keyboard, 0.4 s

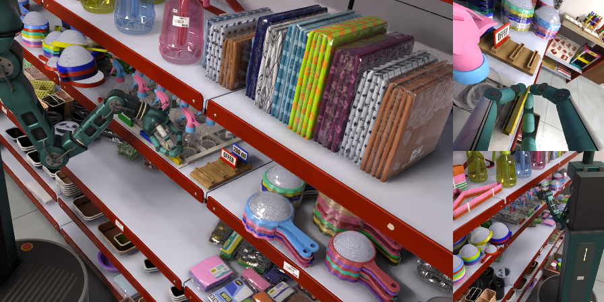R -56 903 1316, 65 54 -53, -69 12 -72, 7, tips 0 -14 153, 10 6 152, -9 5 152. Base. Camera 1315, 6 56 83, 99 -12 0

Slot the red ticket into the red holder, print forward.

> z8 thumb 0 -4 -1 index 3 3 0 middle -3 3 0
